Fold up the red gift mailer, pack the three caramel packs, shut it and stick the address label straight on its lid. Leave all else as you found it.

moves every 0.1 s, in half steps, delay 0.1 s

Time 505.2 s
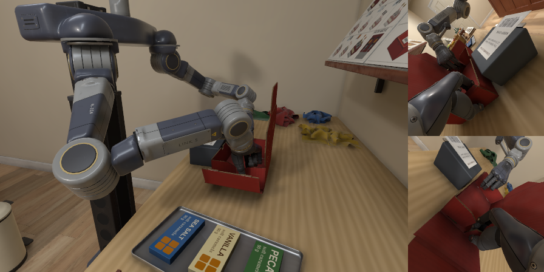C520 R529584394521598494527501596000t518538625i523550624m506549622r490543556l478542551e445549342 L535586450513597481536514592007t514473625i522451621m506451620r488449565l478458551e504540550

Rt501531485i499494497 L499524503
L499526503i499505498m499503498
hold
Ri498495498 L499526503
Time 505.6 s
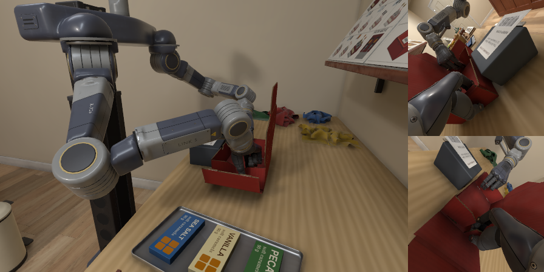C520 R529584394521598494527501596000t518538625i524550624m506549622r490543556l478542551e446549342 L535586450513597480536514592007t514473625i521452621m506451620r488449564l478457550e504540550

hold
hold
R501504502 L501524506495496507500
L502522508500496504500
R501504502 L503520510502496503500
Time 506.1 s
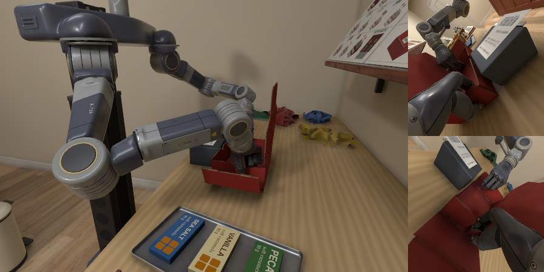C520 R529584394521598494527501596000t518538625i523551624m506549622r490543556l478542551e446549342 L535586450514597482536512593006t515472625i521452621m505451620r488449564l478457550e505539550

R500502504 L503518512505496504500t505461483
L503518512506496503500
L504518514504496502500
Rt501530486i498493497 L504518514502496503500
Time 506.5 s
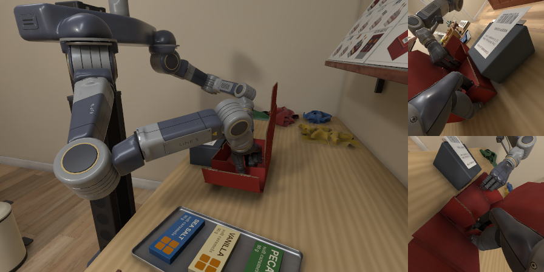C520 R529584394520598494527501596000t519538624i524551624m506549622r490543556l478542551e446549342 L535587451517598492536502593004t515469624i522450622m505450620r489450563l478458549e508536549

L504518514500496504500
hold
hold
L503518512t504468486i499506497m500504499
L502520511494498506500t503472489i500504498m500502500
